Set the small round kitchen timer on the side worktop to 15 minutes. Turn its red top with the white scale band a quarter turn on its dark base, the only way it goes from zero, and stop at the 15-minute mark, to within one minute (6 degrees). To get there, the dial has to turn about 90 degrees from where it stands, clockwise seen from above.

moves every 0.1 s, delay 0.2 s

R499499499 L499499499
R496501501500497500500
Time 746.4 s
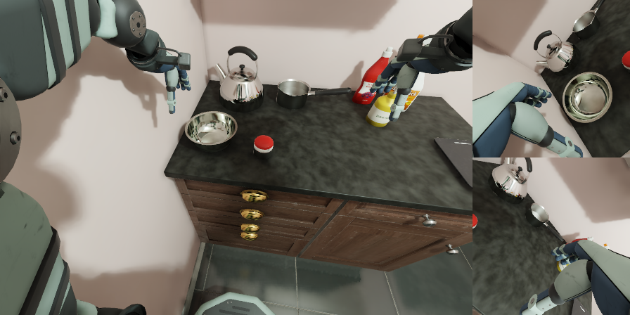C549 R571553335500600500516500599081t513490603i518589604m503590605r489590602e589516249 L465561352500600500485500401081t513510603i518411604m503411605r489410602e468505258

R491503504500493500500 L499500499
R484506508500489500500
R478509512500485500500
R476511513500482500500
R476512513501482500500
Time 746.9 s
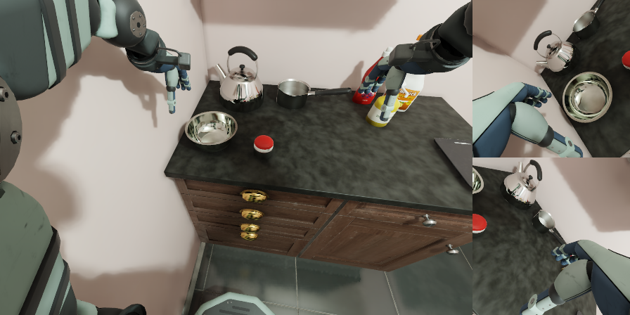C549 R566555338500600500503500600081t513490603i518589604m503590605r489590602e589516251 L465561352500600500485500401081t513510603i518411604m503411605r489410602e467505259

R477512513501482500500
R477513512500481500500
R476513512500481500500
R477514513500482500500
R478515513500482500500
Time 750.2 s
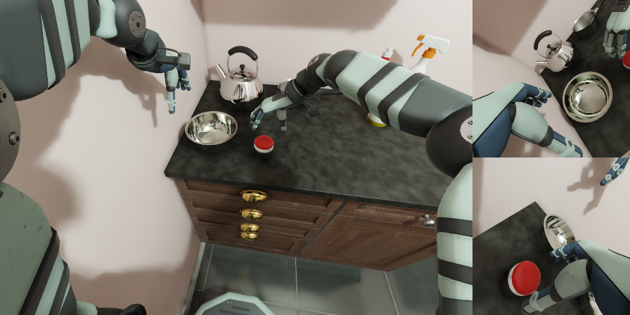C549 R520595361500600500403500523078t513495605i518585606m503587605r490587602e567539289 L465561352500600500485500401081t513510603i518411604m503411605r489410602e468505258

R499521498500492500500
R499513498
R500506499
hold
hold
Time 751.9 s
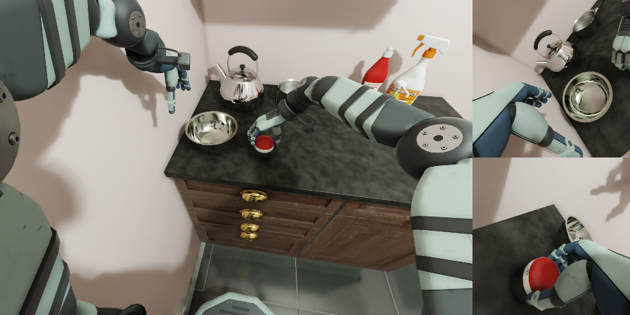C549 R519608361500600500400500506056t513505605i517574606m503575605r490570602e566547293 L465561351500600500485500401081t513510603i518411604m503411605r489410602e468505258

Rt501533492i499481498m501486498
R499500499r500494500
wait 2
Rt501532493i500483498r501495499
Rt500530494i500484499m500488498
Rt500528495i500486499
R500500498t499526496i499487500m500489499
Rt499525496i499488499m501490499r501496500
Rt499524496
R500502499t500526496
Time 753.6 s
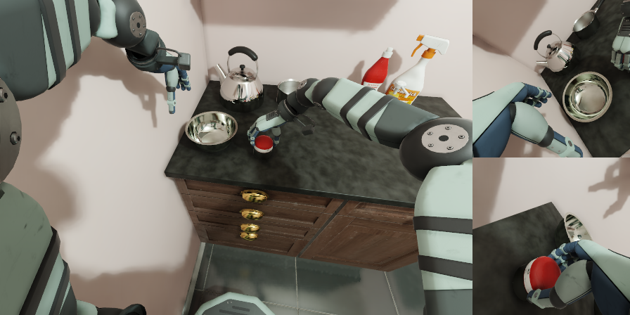C549 R519608361499600501401499512055t513506604i518573605m503574605r490569602e567547293 L465561352500600500485500401081t513510603i518411604m503411605r489410602e468505259

R500506499500520500500
R500506499499520500500
R500507499499520500500t500531494i499485499
R500507499499519499500t501534493i499484499m500488499r500495500
R500507499499519499500i499483498
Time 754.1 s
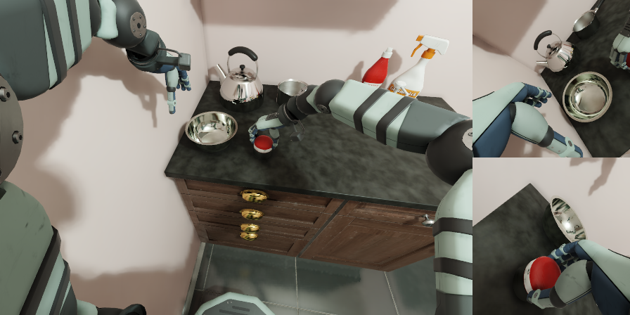C549 R518608362499600501411499545055t513506604i518573606m503574605r490569602e574545291 L465561352500600500485500401081t513510603i518411604m503411605r489410602e468505259

R500507499499520500500t501535492m501487498
R500507499500520500500
R500507499500520499500
R500507499499520499500t501534493i499484499
R500507499499519500500t501533494i499485499m500488499
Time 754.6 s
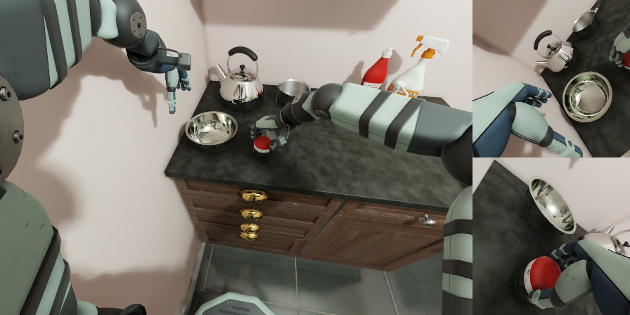C549 R518608362499600502433498574054t512506604i517573605m504574605r489569602e576543289 L465561352500600500485500401081t513510603i518411604m503411605r489410602e468505259

R501507499499519500500t501531494m500489499
R501507499499520500500t502530495i499486500e492502504
R501507499499520499500t501529495e490502504
R501507499499520499500i500487499
R501507499500520499500t501532494i500484499
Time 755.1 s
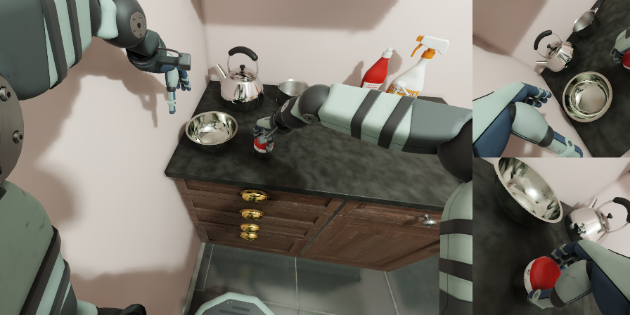C549 R518608362499600501463499593055t512506604i517573606m503574605r489569602e573541289 L465561352500600500485500401081t513510603i518411604m503411605r489410602e468505259

R501507499500520500500t501534492i499483498m501487498r501495499
R501507499499519500500t501534493
R501507499499517499500
R501507499499514499500t501533494i499484499m500488499r501495500
R501507499499509500500
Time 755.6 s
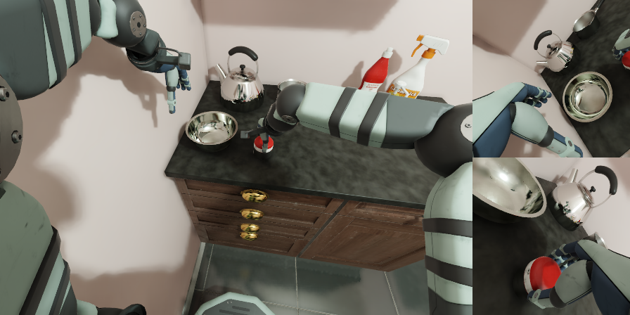C549 R518608362500600501498499600054t513506604i517573605m504574605r489569602e565539290 L465561352500600500485500401081t513510603i518411604m503411605r489410602e468505259

Rt501531494i499486499m500489499
hold
R501507498t501530494
hold
R501506498t500516499i500493500m500494500r501498500
R501505498t500500501i500499500m500499500r500499500
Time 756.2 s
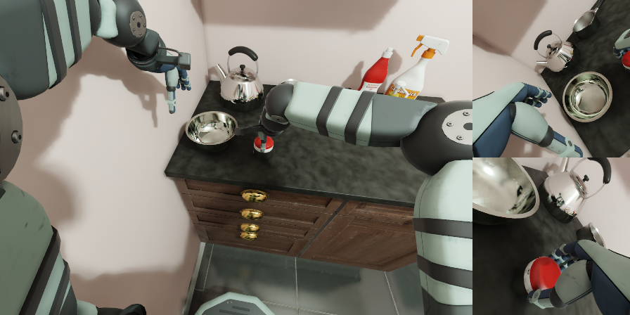C549 R518608362500600501508499600054t513506604i517573605m503574605r489569602e561539291 L465561352500600500485500401081t513510603i518411604m503411605r489410602e468505259

R501504498t500499500i500501500m500501500r500501500
R501502498
R500498498t500500499i500501500m500501500r500501500
R500496498m500501500r500502500
R500493498t500496500i500505500m500505500r500505500
R500487498t500491500i500509500m500508500r500510500
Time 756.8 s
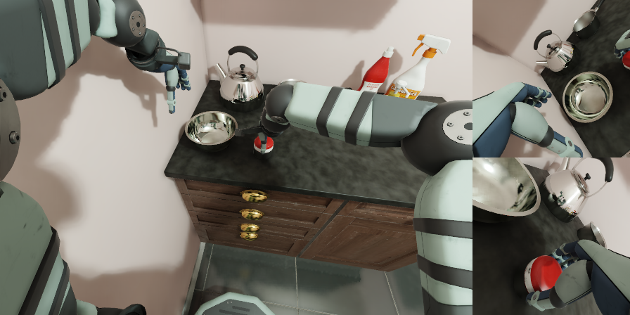C549 R518609361500600500508500600059t513504604i517575605m503576605r489570602e561539290 L465561352500600500485500401081t513510603i518411604m503411605r489410602e468505258

R501477495500499500500t500490500i500509500m500510500r500512500
R502466489500495500500t500491500i500509499m500509500r500512500
R504462480500492500500t500493499e517483485
R506466471500491500500t500496499r500506500
R508475468499492500500
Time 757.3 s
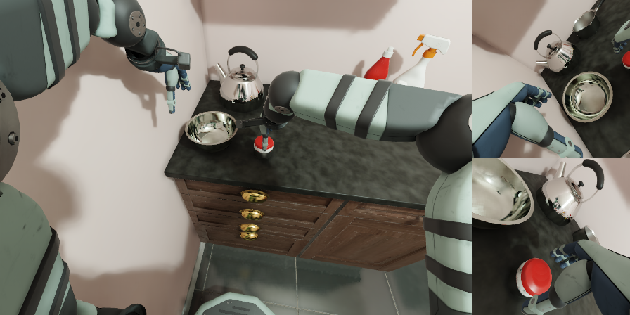C549 R518599359500600500505500600081t513493604i518587605m503587605r489584602e563533287 L465561351500600500485500401081t513510603i518411604m503411605r489410602e468505258

R507484469499493500500
R505493476499495500500
R502498488
hold
hold
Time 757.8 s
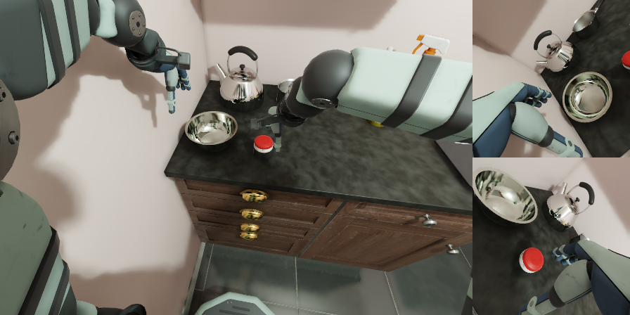C549 R521587345500600500491500600081t513489603i518588605m503589605r489590602e574526278 L465561352500600500485500401081t513510603i518411604m503411605r489410602e468505259

hold
hold
hold
hold
hold
hold
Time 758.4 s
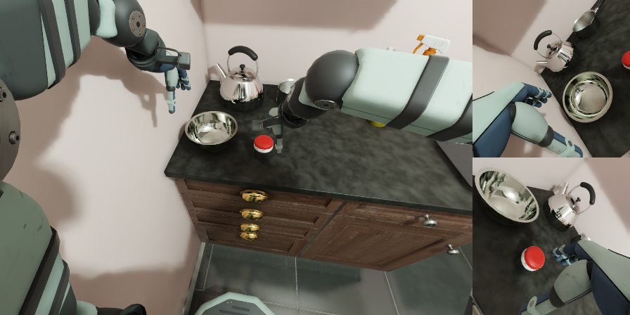C549 R522587345500600499491501600081t513489603i518588605m503589605r489590602e575526277 L465561352500600500485500401081t513510603i518411604m503411605r489410602e468505258

hold
hold
hold
hold
hold
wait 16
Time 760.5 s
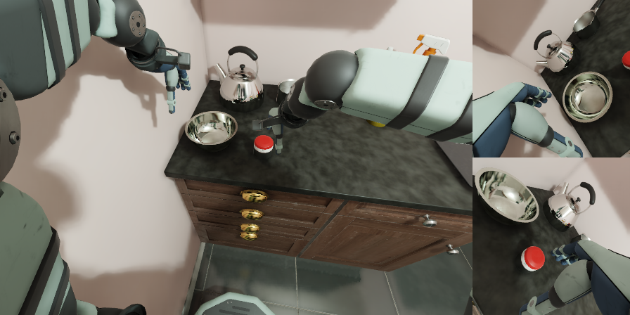C549 R522587345500600499491501600081t513489603i518588605m503589605r489590602e575526277 L465561352500600500485500401081t513510603i518411604m503411605r489410602e468505258

hold
hold
hold
hold
hold
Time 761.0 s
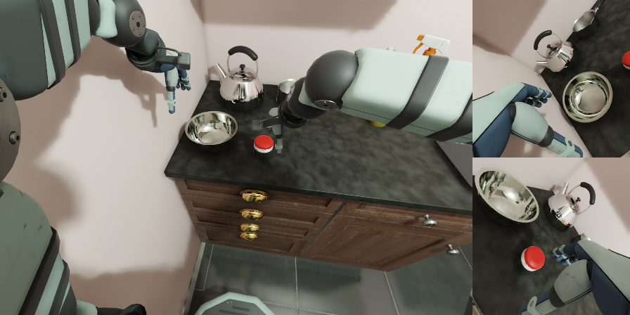C549 R522587345500600499491501600081t513489603i518588605m503589605r489590602e575526277 L465561352500600500485500401081t513510603i518411604m503411605r489410602e468505258

hold
hold
hold
hold
hold
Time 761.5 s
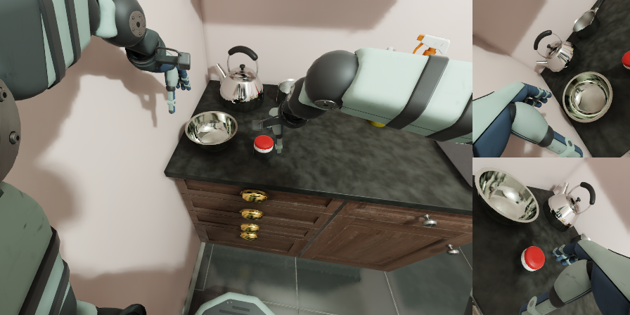C549 R522587345500600499491501600081t513489603i518588605m503589605r489590602e575526277 L465561352500600500485500401081t513510603i518411604m503411605r489410602e468505258

hold
hold
hold
hold
hold
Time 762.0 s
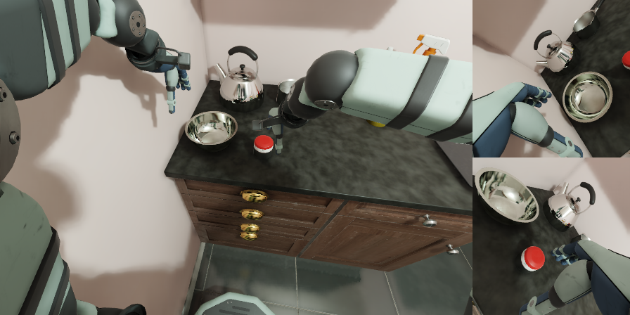C549 R522587345500600499491501600081t513489603i518588605m503589605r489590602e575526277 L465561352500600500485500401081t513510603i518411604m503411605r489410602e468505258

done
